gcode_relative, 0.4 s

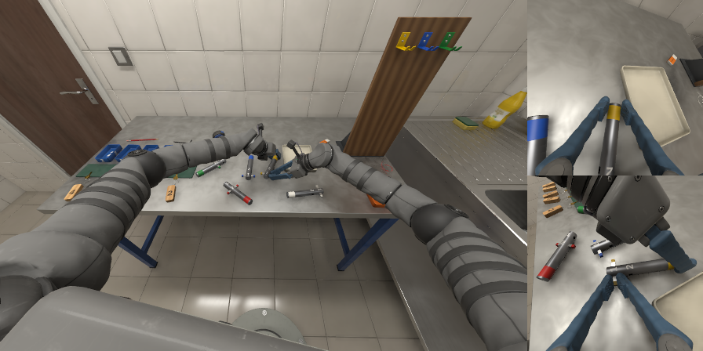R 636 77 22, 12 74 -66, 99 -16 0, 6. L 764 89 27, 63 -30 -72, -16 -95 26, 23. Head 11 46. Camera 99 15 578, 68 13 -72, 19 -98 0

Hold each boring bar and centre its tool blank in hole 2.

T1 G91 G1 X-3.1 Y-21.9 Z-0.2 A0.0 B0.0 C0.0 S0.5
T2 G91 G1 X0.0 Y0.0 Z0.0 A0.0 B0.0 C0.0 S11.7
